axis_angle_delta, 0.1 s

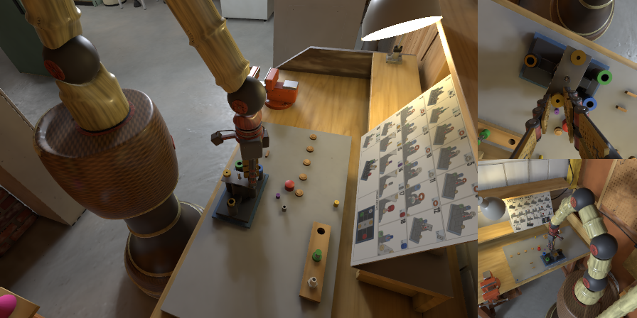R 396 -328 918, 0 0 -100, 23 97 0, 22. Base. Camera 244 -775 1522, 17 65 -74, 94 -34 -8

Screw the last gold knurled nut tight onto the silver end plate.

position: 0.0 0.0 0.0; rotation: 0.00 0.00 -1.00 26.0; gripper: 1.3
base: 0.0 0.0 0.0
